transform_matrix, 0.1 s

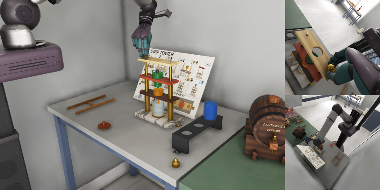R 547 -27 297, 0 -1 -100, -85 -52 1, 18, tips 16 31 124, 25 64 125, 6 63 125, -10 43 56, -22 42 51. Base. Camera -166 -886 526, 58 73 -36, 77 -64 -4
matrix: 0.522 -0.853 -0.003 0.547 -0.853 -0.522 -0.007 -0.027 0.004 0.006 -1.000 0.297; gripper: 0.018; thumb: 0.016 0.031 0.124; index: 0.025 0.064 0.125; middle: 0.006 0.063 0.125; ring: -0.010 0.043 0.056; little: -0.022 0.042 0.051
base: 0.000 0.000 0.000

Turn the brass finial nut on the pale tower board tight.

matrix: 0.521 -0.854 0.000 0.548 -0.854 -0.521 -0.005 -0.028 0.004 0.003 -1.000 0.298; gripper: 0.003; thumb: 0.019 0.048 0.119; index: 0.023 0.053 0.122; middle: 0.006 0.055 0.122
